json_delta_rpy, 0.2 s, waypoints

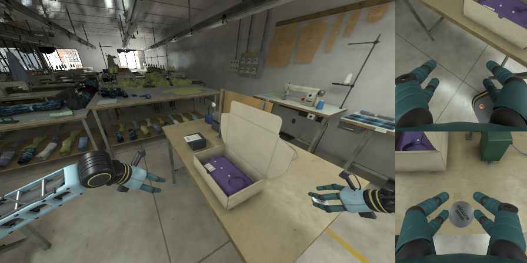R 495 -446 120, 60 34 -73, 50 -87 0, 39, tips 19 -28 131, 19 28 131, -19 30 131, -19 -30 131. L 493 206 173, 55 -26 -79, -43 -91 0, 84, tips 19 50 131, 19 -50 131, -19 -50 131, -19 50 131. Base. Camera 143 4 581, 88 5 -47, 5 -100 0

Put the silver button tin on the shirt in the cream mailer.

{"right": {"position": {"x": 0.2, "y": -0.3, "z": -0.3}, "grip": 0.36, "thumb": {"thumb_x": 0.0, "thumb_y": -0.2, "thumb_z": 0.0}, "index": {"index_x": 0.0, "index_y": 0.2, "index_z": -0.2}, "middle": {"middle_x": 0.0, "middle_y": -18.0, "middle_z": -4.0}, "ring": {"ring_x": 0.0, "ring_y": 19.0, "ring_z": -4.0}}, "left": {"position": {"x": 0.3, "y": -0.3, "z": -0.1}, "thumb": {"thumb_x": 0.0, "thumb_y": 0.0, "thumb_z": 0.1}, "index": {"index_x": 0.0, "index_y": 0.3, "index_z": -0.1}, "middle": {"middle_x": 0.0, "middle_y": 0.3, "middle_z": -0.1}, "ring": {"ring_x": 0.0, "ring_y": 0.1, "ring_z": -0.6}}, "base": {"forward": 2.6, "left": 7.4, "turn_left": -0.8}}
